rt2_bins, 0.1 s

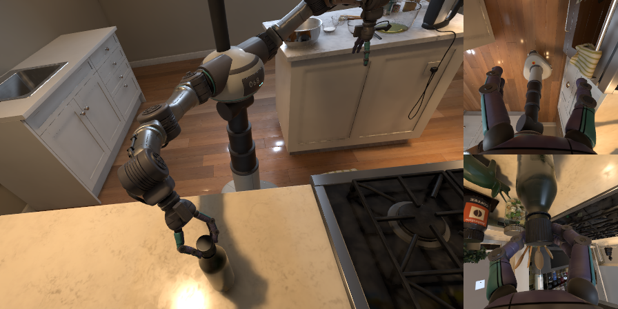R 424 -507 1105, 64 3 -77, -5 100 1, 25, tips 0 -20 96, 8 16 96, -8 15 96. L 360 270 1133, 0 0 -100, 64 -76 0, 83, tips 0 50 96, 8 -49 97, -8 -49 97. Camera 628 -570 1513, -56 44 -70, 72 68 -14

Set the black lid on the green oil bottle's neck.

0 128 128 127 127 129 112 228 128 131 124 128 125 126 128 126 126 128 128 128 128 128 128 0 128 128 128 128 128 128 128 128 128
